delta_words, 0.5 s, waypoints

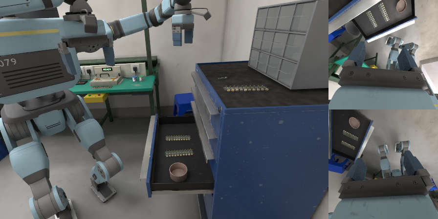R -199 90 454, 0 100 0, -72 0 -69, 94. L 78 81 792, -1 100 0, -60 0 -80, 82. Camera 719, -3 46 89, 100 6 0

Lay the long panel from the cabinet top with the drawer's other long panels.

R right 0 L right 119 down 63 near 64 ccw 16 close 8
